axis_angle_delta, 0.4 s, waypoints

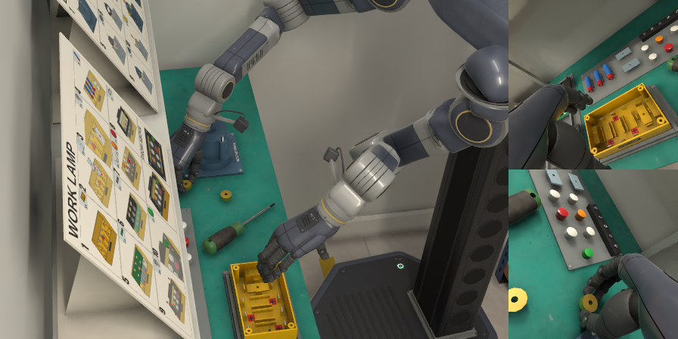R 550 -126 801, 0 0 -100, 83 56 0, 18, tips 15 30 124, 24 63 125, 6 62 125, -10 43 56, -22 42 51. L 426 247 939, 0 0 -100, -100 0 0, 96, tips 15 12 123, 21 -106 124, 4 -106 125, -13 -107 122, -28 -104 102. Base. Camera 794 1168 2146, -21 -68 -70, -96 27 3

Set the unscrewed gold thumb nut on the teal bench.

right position: 0.0 0.0 -0.5; rotation: -0.16 -0.02 -0.99 0.2; gripper: 0.2; thumb: 0.0 0.7 -0.2; index: -0.1 -0.3 -0.1; middle: 0.0 -0.4 -0.1; ring: 0.0 -0.1 0.0; little: 0.0 0.0 0.0
left position: 0.0 0.0 0.0
base: 0.0 0.0 0.0
